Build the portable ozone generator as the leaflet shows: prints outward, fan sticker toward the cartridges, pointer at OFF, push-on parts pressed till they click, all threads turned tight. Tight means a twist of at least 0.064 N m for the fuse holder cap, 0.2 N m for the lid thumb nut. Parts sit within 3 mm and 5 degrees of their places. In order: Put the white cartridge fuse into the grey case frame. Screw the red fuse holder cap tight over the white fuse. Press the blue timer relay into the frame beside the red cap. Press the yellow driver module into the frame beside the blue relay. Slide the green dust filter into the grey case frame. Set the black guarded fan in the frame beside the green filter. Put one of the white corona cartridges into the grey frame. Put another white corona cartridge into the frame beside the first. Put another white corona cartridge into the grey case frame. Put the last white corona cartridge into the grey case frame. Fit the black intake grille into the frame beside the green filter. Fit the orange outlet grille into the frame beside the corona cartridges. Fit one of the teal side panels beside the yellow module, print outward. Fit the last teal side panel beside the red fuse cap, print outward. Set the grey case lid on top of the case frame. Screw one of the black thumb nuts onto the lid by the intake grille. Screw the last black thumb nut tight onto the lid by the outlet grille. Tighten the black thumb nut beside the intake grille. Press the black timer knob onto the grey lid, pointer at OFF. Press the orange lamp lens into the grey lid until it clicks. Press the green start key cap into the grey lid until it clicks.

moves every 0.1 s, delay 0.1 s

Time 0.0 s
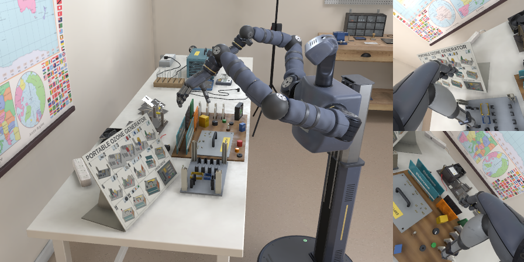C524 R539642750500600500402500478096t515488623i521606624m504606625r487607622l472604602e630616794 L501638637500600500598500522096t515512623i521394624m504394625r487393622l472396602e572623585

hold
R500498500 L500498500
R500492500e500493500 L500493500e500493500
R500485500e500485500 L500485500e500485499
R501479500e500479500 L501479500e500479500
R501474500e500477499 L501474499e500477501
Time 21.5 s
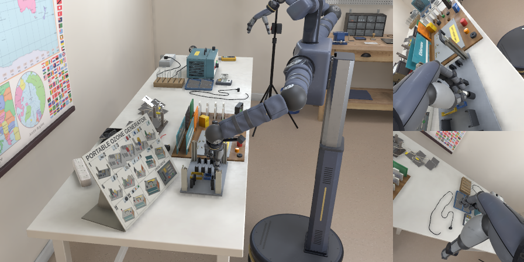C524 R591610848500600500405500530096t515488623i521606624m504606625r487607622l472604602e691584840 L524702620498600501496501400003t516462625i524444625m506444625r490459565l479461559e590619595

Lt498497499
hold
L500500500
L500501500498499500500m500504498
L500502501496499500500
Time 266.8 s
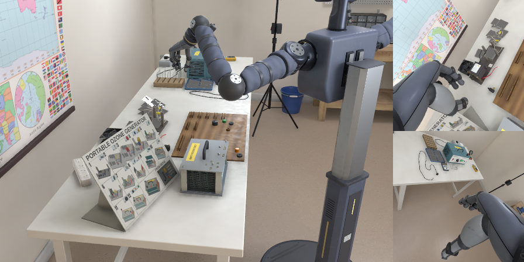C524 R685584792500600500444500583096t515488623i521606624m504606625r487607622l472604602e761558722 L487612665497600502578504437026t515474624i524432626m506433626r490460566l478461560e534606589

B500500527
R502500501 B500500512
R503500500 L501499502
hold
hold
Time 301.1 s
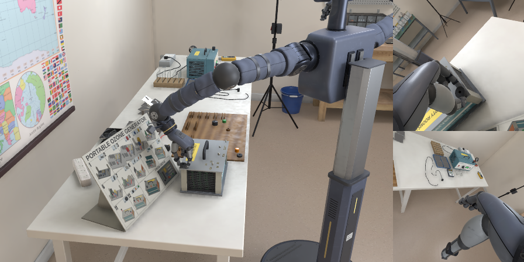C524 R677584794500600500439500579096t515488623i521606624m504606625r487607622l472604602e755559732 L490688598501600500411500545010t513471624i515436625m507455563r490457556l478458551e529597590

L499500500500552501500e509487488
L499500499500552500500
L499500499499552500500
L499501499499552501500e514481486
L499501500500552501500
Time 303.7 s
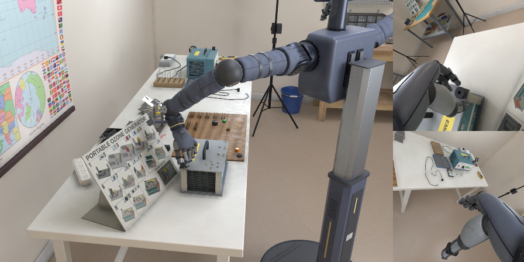C524 R677584794500600500439500579096t515488623i521606624m504606625r487607622l472604602e755559732 L490688598500600500435500576021t515478625i515429625m507456573r490461563l478460558e531594589

L500500500500447500500
L501500500500447500500m500500501r500499501
L501500500500447500500r500499501
L500500500501447500500
L500500500501447501500
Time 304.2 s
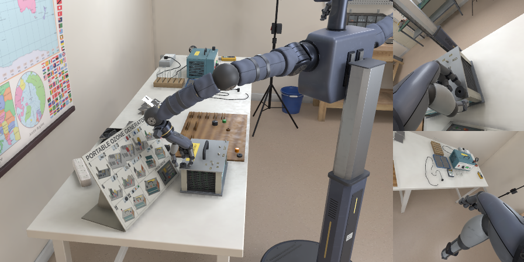C524 R677584794500600500439500579096t515488623i521606624m504606625r487607622l472604602e755559732 L490688598500600499401500486021t515478625i515429625m506457574r490460566l479460559e529598591

L500500499500447501500
L500500500500447500500e513481484
L500500500501447500500i499500500
L501500501501447501500
L502500499500447501500
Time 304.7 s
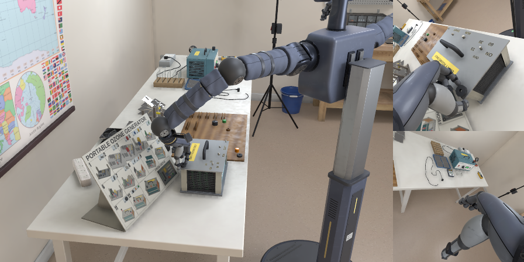C524 R677584794500600500439500579096t515488623i521606624m504606625r487607622l472604602e755559732 L490688598501600500457500409021t515478625i515429625m506457574r490460566l479460559e534590585

L502500500500447501500
L501500500500447501500
L501500500500447501500
L501500500501447501500
L501500500500447501500
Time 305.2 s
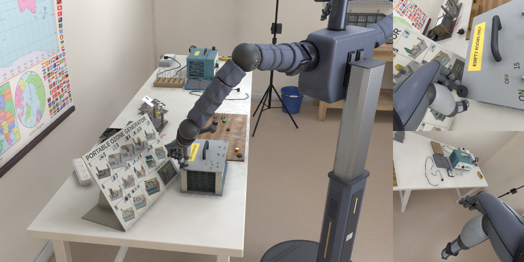C524 R677584794500600500439500579096t515488623i521606624m504606625r487607622l472604602e755559732 L489688598500600500553500415021t515478625i515428625m506457574r490460566l479460559e546576577

L502500501500449500500
L503500501500451499500t500499500e540529471
L502500503500451500500
L500499505500449501500t506500500
L500499508500447501500t509500501
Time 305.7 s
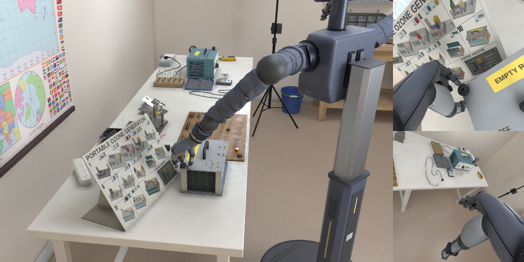C524 R677584794500600500438500579096t515488623i521606624m504606625r487607622l472604602e755559732 L490688596501600500600499495019t508477624i515428625m506457574r490460566l479460559e564586563

L499498510500447501500t514503501
L498497512500455501500t517505502
L498499506499466500500t512505501
L498499502499480500500t500501500
L499500499499492500500t496500500
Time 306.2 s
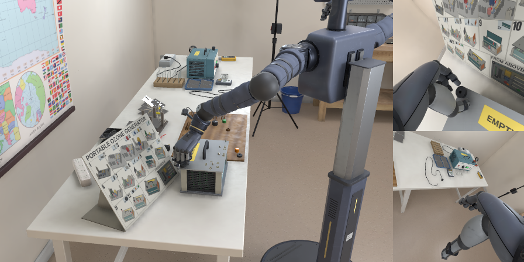C524 R677585795500600500439500579096t515488623i521606624m504606625r487607622l472604602e755559732 L490688598500600500570500572020t519478624i515428625m506457574r490460566l479460559e557599566

L501500497
L501500499500500500500t497500500
R500500501
L499500502t498499500i500502500
Lt499496500i500505500
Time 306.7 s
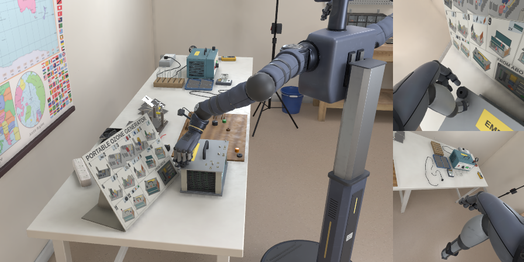C524 R677584794500600500439500579096t515488623i521606624m504606625r487607622l472604602e755559732 L490688598500600500564500577020t515478624i515428625m506457574r490460566l479460559e555599567

L499500501t500496500
Lt501496500i500505500
R501500499 Lt501496500i501505500
Lt500496500i500505500
Lt500501500i500505500
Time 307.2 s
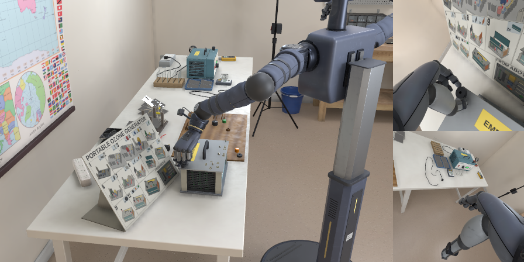C524 R677584794500600500439500579096t515488623i521606624m504606625r487607622l472604602e755559732 L490688598500600500564500577014t515474624i515434625m506457574r490460566l479460559e555599568

Lt500499500i500501500
Lt501494499i501506498m500500499r500500499
Lt501488497i502511496m500500497r500500497l500500498
L500500500500501500500t501485496i502514495l501500497
L500500500500508500500m500500497r500500497
L500500500500519500500t501486496m500500497r500500497l501499498
